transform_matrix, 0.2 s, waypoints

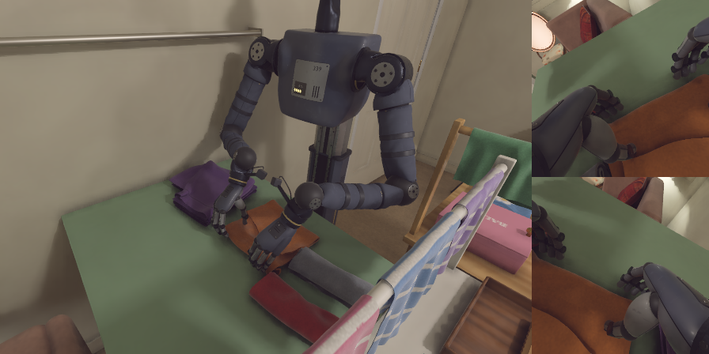R 457 -9 841, -4 25 -97, 98 -16 -8, 60, tips 15 9 124, 21 84 125, 4 84 125, -12 85 122, -28 87 110. L 474 131 842, -12 -22 -97, -98 17 9, 60, tips 15 -9 124, 21 -84 125, 4 -84 125, -13 -84 121, -28 -87 109. Base. Camera 909 486 1441, -66 -54 -53, -65 76 3
right matrix: 0.174 0.984 -0.041 0.457 0.955 -0.158 0.249 -0.009 0.239 -0.083 -0.968 0.841; gripper: 0.060; thumb: 0.015 0.009 0.124; index: 0.021 0.084 0.125; middle: 0.004 0.084 0.125; ring: -0.012 0.085 0.122; little: -0.028 0.087 0.110
left matrix: -0.141 -0.983 -0.122 0.474 -0.960 0.166 -0.224 0.131 0.240 0.085 -0.967 0.842; gripper: 0.060; thumb: 0.015 -0.009 0.124; index: 0.021 -0.084 0.125; middle: 0.004 -0.084 0.125; ring: -0.013 -0.084 0.121; little: -0.028 -0.087 0.109
base: 0.000 0.000 0.000

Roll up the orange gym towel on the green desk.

right matrix: 0.184 0.982 -0.049 0.458 0.952 -0.166 0.255 -0.008 0.243 -0.093 -0.966 0.830; ring: -0.012 0.084 0.122
left matrix: -0.139 -0.982 -0.126 0.475 -0.960 0.165 -0.225 0.131 0.242 0.090 -0.966 0.831; middle: 0.004 -0.085 0.125
